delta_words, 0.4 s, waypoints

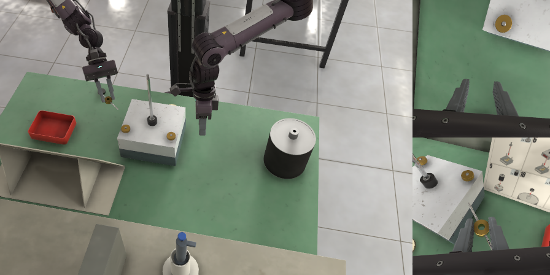R -301 1116 998, 27 65 -71, -93 1 -36, 23. L 28 1064 838, 0 98 -22, -2 22 98, 38. Base. Camera 2025, 3 80 60, 100 -4 0

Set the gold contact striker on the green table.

R left 47 down 87 away 10 cw 8 close 23 L left 56 away 5 tipaway 7 cw 16 tipright 2 B500500500
